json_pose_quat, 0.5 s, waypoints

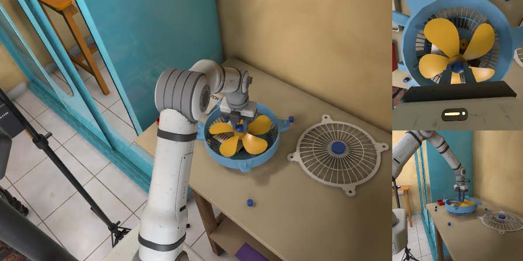R 582 207 99, 0 0 -100, 38 -93 0, 27. Camera 20 -334 1095, 36 51 -78, 68 -72 -16
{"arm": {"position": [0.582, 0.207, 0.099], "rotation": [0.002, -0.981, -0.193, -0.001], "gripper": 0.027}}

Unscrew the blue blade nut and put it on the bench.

{"arm": {"position": [0.583, 0.208, 0.100], "rotation": [-0.001, -0.746, -0.666, -0.003], "gripper": 0.000}}
